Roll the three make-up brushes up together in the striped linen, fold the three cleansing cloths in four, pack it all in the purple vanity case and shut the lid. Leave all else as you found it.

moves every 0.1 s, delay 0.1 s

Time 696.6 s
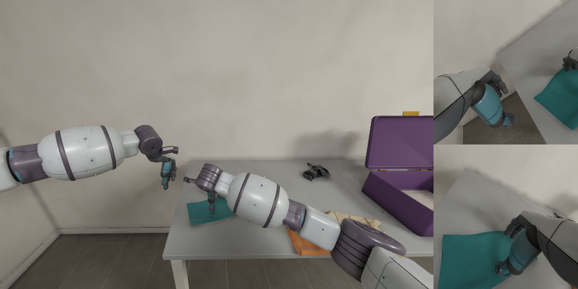C524 R505637391500600500539500592079t521508653i530608655m506608655e596597313 L449611397500598483499483402056t521480653i530404654m506403654e369544295 E500524

hold
hold
R500502500
R500504500
R500505500
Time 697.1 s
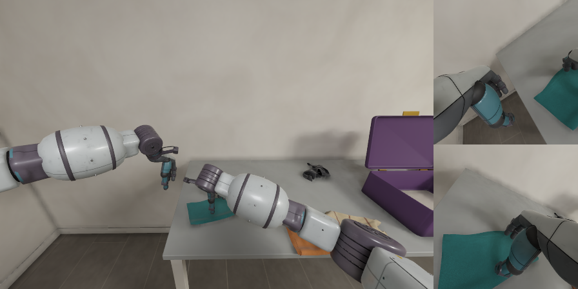C524 R504638391500600500539500592079t521508653i530608655m506608655e596597312 L449611397500598483499483402056t521480653i530404654m506403654e369544295 E500524

R500505500
R500505500
R500505500
R500504500
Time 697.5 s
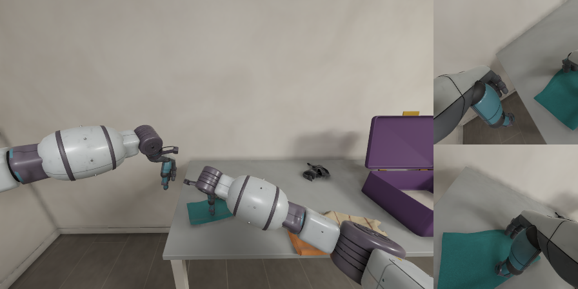C524 R504640391500600500539500592079t521508653i530608655m506608655e596598312 L449611397500598483499483402056t521480653i530404654m506403654e370544295 E500524

R500504500
R500504500
R500505500
R500505500
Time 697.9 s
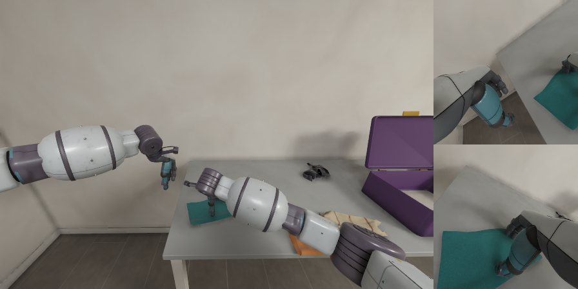C524 R504642391500600500539500592079t521508653i530608655m506608654e595599311 L449611397500598483499483402056t521480653i530404654m506403654e370544295 E500524

R500500500
hold
hold
hold
